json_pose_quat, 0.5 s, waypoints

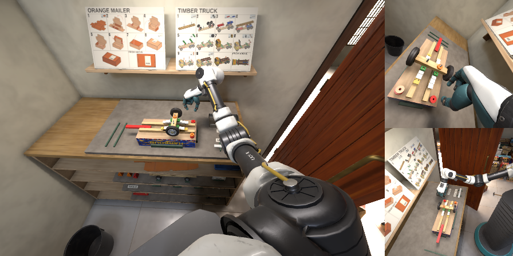R 584 -374 205, 0 0 -100, 74 67 0, 17, tips 15 24 125, 15 70 125, 6 43 74, -10 40 66, -22 39 59. Base. Head -33 46. Camera 60 -49 689, 59 -37 -72, -54 -84 0
{"arm": {"position": [0.584, -0.374, 0.205], "rotation": [0.001, 0.406, 0.914, 0.000], "gripper": 0.017, "thumb": [0.015, 0.024, 0.125], "index": [0.015, 0.070, 0.125], "middle": [0.006, 0.043, 0.074], "ring": [-0.010, 0.040, 0.066], "little": [-0.022, 0.039, 0.059]}, "base": [0.000, 0.000, 0.000], "head": [-0.567, 0.800]}

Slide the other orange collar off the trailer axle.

{"arm": {"position": [0.610, -0.295, 0.217], "rotation": [0.000, 0.320, 0.948, 0.000], "thumb": [0.015, 0.024, 0.124], "index": [0.015, 0.069, 0.125], "middle": [0.006, 0.044, 0.074], "ring": [-0.010, 0.041, 0.065]}}
